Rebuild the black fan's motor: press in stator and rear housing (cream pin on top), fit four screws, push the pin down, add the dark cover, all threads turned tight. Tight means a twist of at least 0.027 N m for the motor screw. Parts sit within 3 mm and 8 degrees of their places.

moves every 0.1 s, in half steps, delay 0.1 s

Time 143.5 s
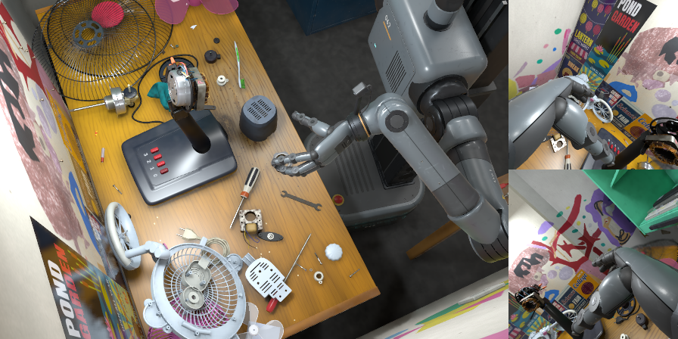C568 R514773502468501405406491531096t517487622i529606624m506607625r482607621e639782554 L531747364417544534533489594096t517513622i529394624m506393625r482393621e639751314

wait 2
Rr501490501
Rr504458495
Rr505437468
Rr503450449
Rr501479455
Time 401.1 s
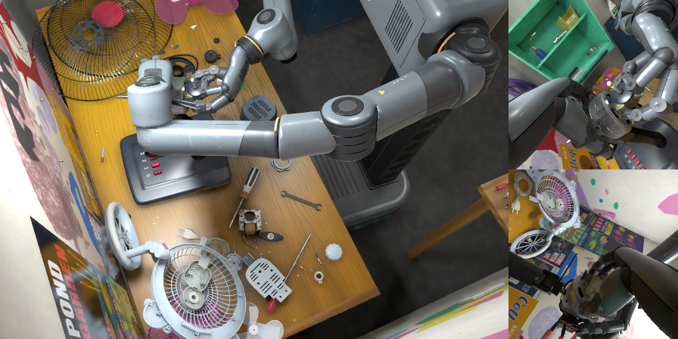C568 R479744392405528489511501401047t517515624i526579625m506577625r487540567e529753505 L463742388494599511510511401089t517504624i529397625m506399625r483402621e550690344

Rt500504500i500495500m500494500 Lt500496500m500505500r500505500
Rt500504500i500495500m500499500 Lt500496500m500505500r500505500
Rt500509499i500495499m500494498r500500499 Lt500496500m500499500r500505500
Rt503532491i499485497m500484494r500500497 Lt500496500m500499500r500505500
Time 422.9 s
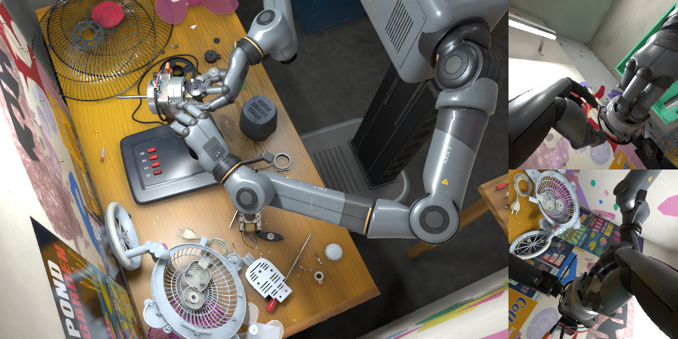C568 R479744391405528488512501401029t515524623i526570625m506570626r486543557e529753505 L474739371435549559534587464027t517483624i526424625m506456575r487460567e596729316

L490508513
L491508511
L495504509
hold
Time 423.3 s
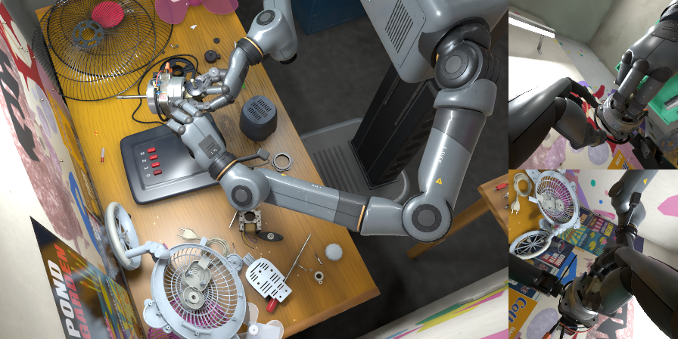C568 R479744391405528488512501401029t515524623i526570625m506570626r486543557e529753505 L472741373435549559534587465027t517483624i526424625m506456575r487460567e594731318

hold
hold
L498502503
L494508506498502499500
L493508508
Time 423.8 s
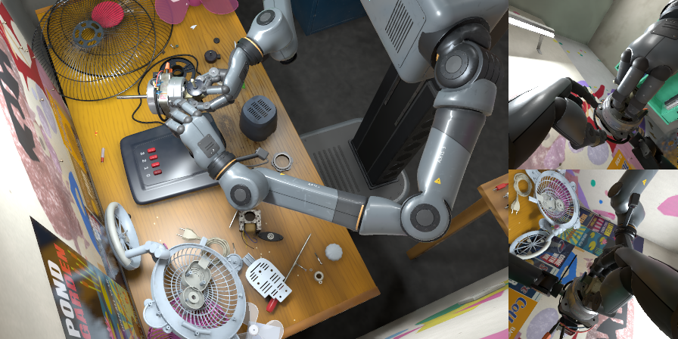C568 R479744391405528488512501401029t515524623i526570625m506570626r486543557e529753505 L471742374436549559534587464027t517483624i526424625m506456575r487460567e593731318

L494504506
L497502505
L497504505500500500500
L496504507
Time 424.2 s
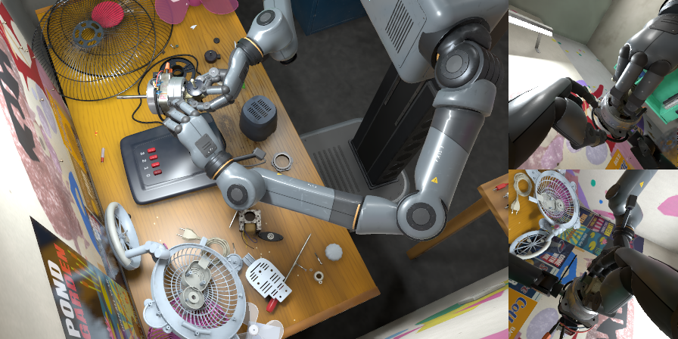C568 R479744391405528489512501401029t515524623i526570625m506570626r486543557e529753505 L470742374436549559534587464027t517483624i526423625m506456575r487460567e592731318

hold
R502498504 L497504510
hold
hold
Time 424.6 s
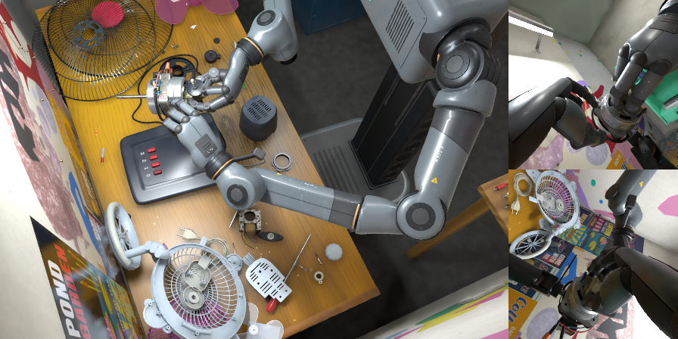C568 R479744391405528489512501401029t515524623i526570625m506570626r486543557e529753505 L470742374436549559533587464027t517483624i526424625m506456575r487460567e592731319

hold
L497504510
hold
L497504510
R502500504
L497504510
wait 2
L497504510
R503500502
L497502510i500499501
hold
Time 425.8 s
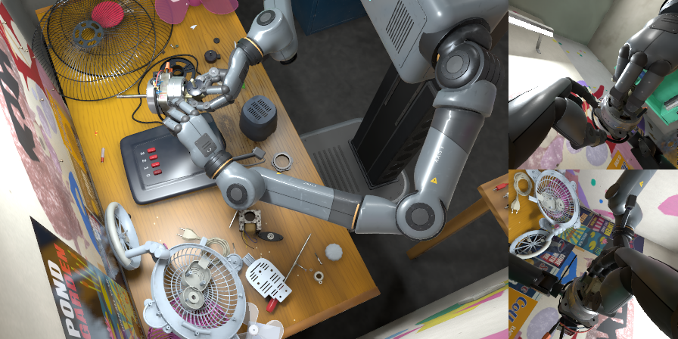C568 R479744391405528489512501401029t515524623i526570625m506570626r486543557e529753505 L470742375436549559533587465027t517484624i526425625m506456575r487460567e592731319

hold
Li500497500
hold
hold
L498504511
L497502512i500497501
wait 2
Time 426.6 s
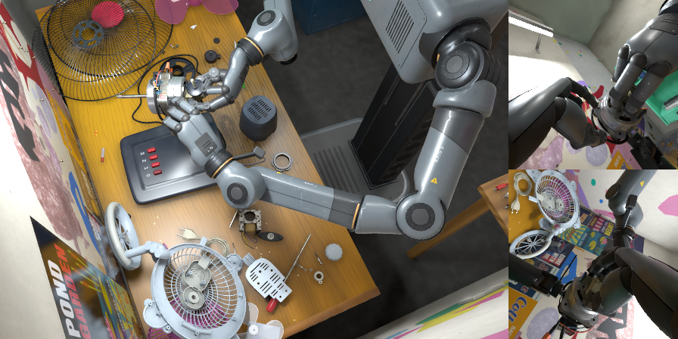C568 R479744391405528489512501401029t515524623i526570625m506570626r486543557e529753505 L470742375436549559533587464027t517484624i526424625m506456575r487460567e592731319

Li500497500
L497504510
hold
hold
L497504510
L495504511
hold
L497504512
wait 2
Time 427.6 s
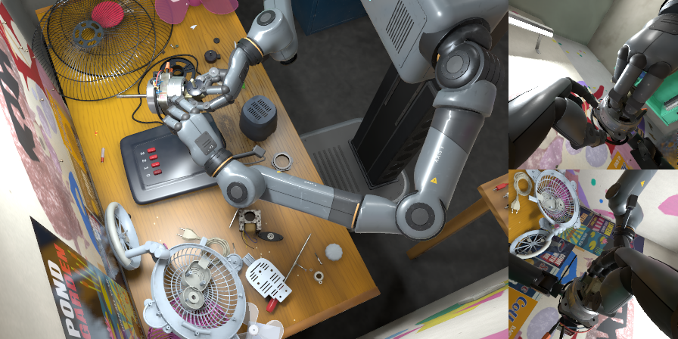C568 R479744391405528489512501401029t515524623i526570625m506570626r486543557e529753505 L470742376436549559533587464028t517484624i526423625m506456575r487460567e592732319

hold
Li500499501
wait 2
L494504506i500499500
hold
L494504506
hold
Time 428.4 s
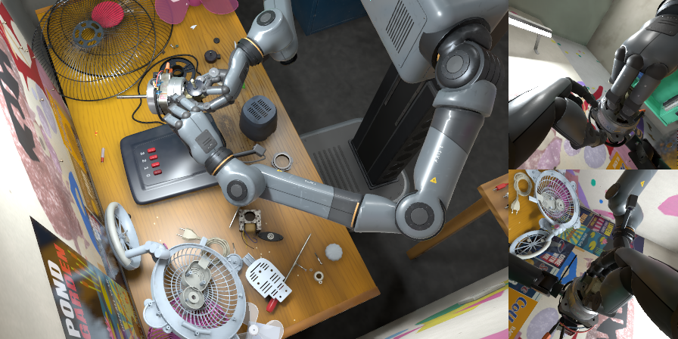C568 R479744391405528489512501401029t515524623i526570625m506570626r486543557e529753505 L470742377436549560533587464028t517484624i526423625m506456575r487460567e591732319

hold
L498498503
L503492502
L508486498
Rt511556466 L516480493500498500500i500500499
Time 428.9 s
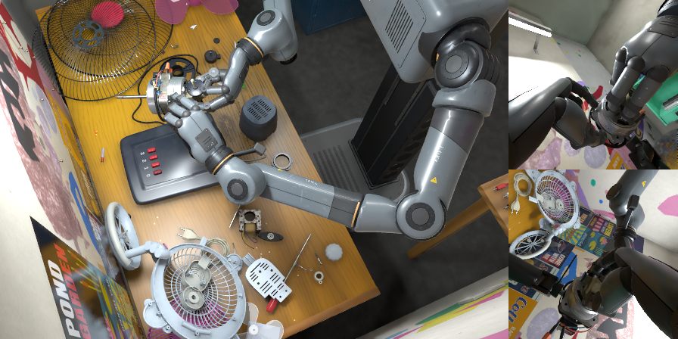C568 R479744391405528489512501401029t515524623i526570625m506570626r486543557e529753505 L471741377436549559534587464028t517484624i526422625m506456575r487460567e592731318

L519472493498492508500i500501500
L518466494493486515500i500501500
L513468498492484516500
L509476501494486513500
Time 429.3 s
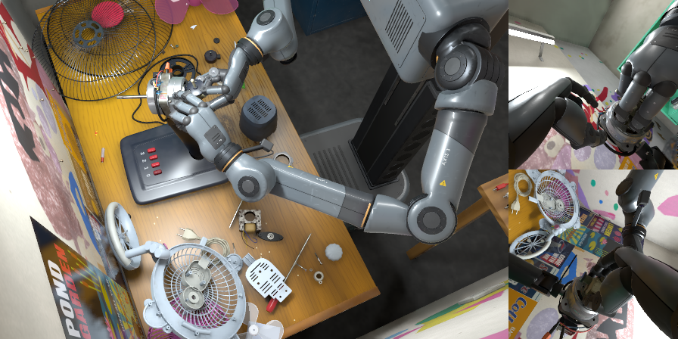C568 R479744391405528488512501401029t515524623i526570625m506570626r486543557e529753505 L474734375428546552529588463028t517484624i526423625m506456575r487460567e599734318

L503488502498492508500
L502496501
hold
hold
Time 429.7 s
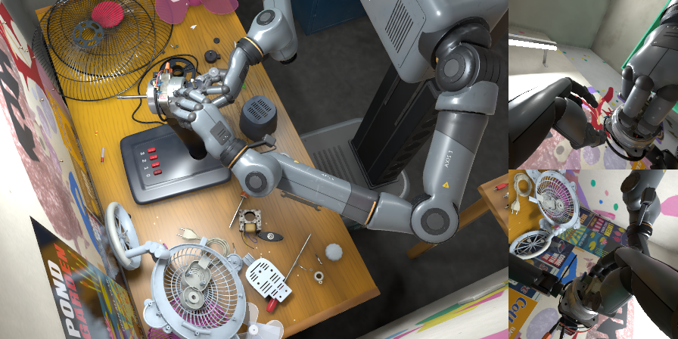C568 R479744391405528488512501401029t515524623i526570625m506570626r486543557e529753505 L474733374424544549528589463028t517484624i526423625m506456575r487460567e600737319

hold
Lt500503501i501496501
Lt499512501i501487501
Lt500521500i502478500
Lt500524498i502478498
Lt500517497i501486497
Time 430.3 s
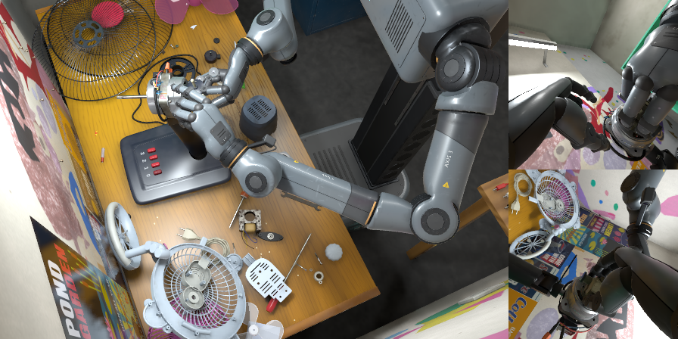C568 R479744391405528488512501401029t515524623i526570625m506570626r486543557e529753505 L474733374424544549528589464060t517505624i528401626m506456575r487460567e600737319

Lt500508498
hold
hold
Lt500497501i500501500
L501500503t500491502i499506500
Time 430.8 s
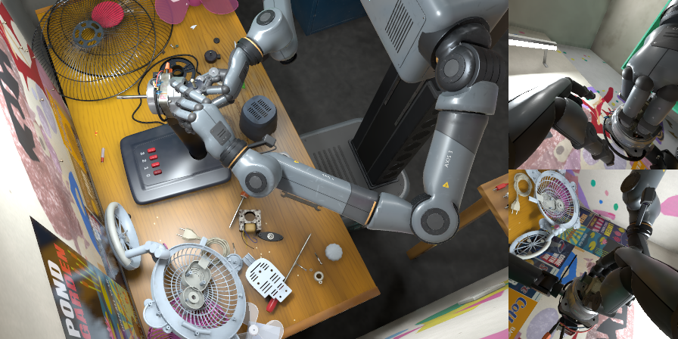C568 R479744391405528488512501401029t515524623i526570625m506570626r486543557e529753505 L474733374424544549528589464068t516512622i528399625m506456575r487460567e600737319

L500500504t500489501i499509499
Lt500489500i499508499
L501500503t500490495i499508493
L501500503t500488488i499511486
